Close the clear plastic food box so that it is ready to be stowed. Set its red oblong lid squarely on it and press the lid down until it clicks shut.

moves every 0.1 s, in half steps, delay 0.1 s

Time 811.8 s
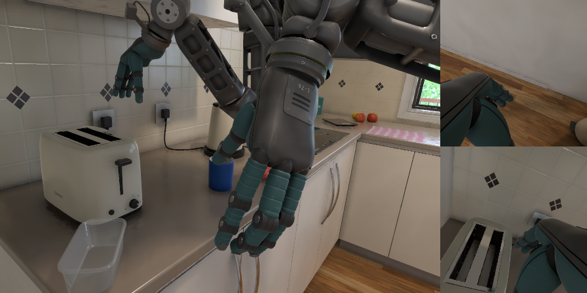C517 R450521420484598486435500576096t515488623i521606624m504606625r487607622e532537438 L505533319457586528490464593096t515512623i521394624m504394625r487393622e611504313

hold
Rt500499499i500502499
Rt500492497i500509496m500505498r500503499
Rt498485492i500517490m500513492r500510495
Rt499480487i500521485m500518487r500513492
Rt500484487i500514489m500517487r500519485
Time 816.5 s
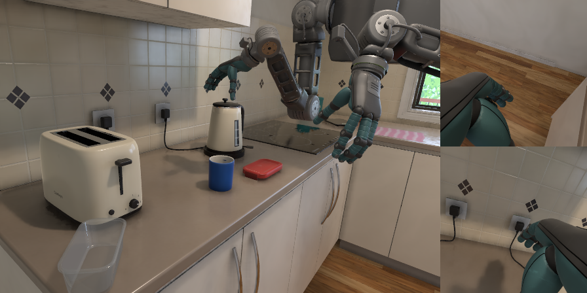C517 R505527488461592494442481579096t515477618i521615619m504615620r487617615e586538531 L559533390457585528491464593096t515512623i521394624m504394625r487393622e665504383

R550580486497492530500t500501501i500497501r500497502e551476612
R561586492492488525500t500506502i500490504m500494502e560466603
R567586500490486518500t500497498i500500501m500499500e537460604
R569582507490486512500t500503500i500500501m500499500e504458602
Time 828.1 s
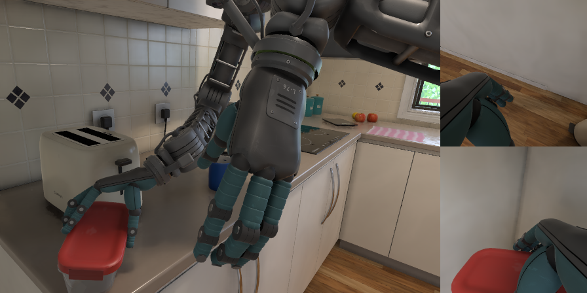C517 R453576360479583448405470490093t515494624i521602626m504602626r488604622e499530478 L501533315457586529491464593096t515512623i521394624m504394625r487393622e606504308

R486502510
R488500511498500499500
R491502510494500498500e492492512
R491506510490500497500
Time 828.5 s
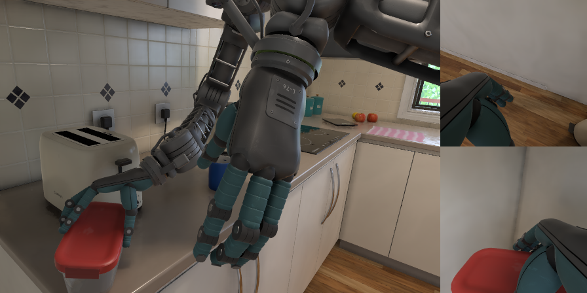C517 R451576362480582446405471491093t515494624i521601626m504602626r488604622e498528480 L501533315457585529491464593096t515512623i521394624m504394625r487393622e606504308

R489510509489500494500
R491512508489500488500
R492514506491500482500
R492516504491500481500
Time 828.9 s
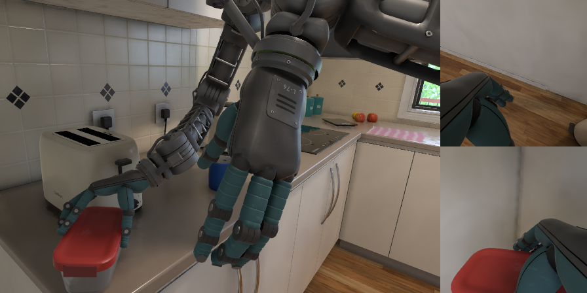C517 R449579364486579440403477493093t515494624i521602626m504602626r488604622e498527482 L501533315457585529491464593096t515512623i521394624m504394625r487393622e607504308

R495514503494500486500
hold
hold
hold
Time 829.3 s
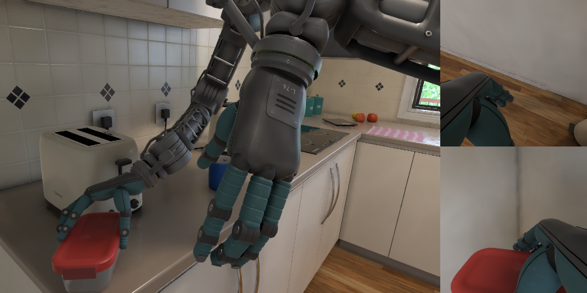C517 R449580364491578438402483493093t516494624i521602626m504602626r488604622e497527482 L501533315457586529491464593096t515512623i521394624m504394625r487393622e607504308

R502504501t499528501i499490502m500490500r500494501
R502510501t499531501i499488503
R503516503t499531501i499487503m500489501r500493502
R503520505r500492502
R505524506t497530501i499486503m501488501
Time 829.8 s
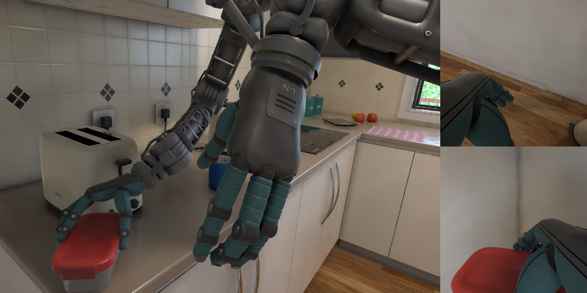C517 R449580364491578438402482493093t517495624i522602625m504603626r488604621e498527482 L500533315457585529491464593096t515512623i521394624m504394625r487393622e606504308

R506530506r499492502
R506532506t498534500i499485503m500492500r499495501
R506534506
R506534506
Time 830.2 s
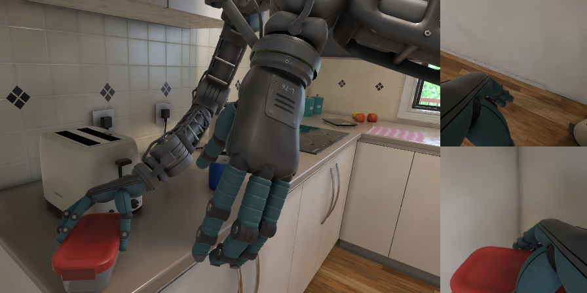C517 R449581364490577437402482492093t520496624i523604625m505603625r489605621e498527483 L500533315457585528491464593096t515512623i521394624m504394625r487393622e607504308

R506534506
R505534506
hold
hold
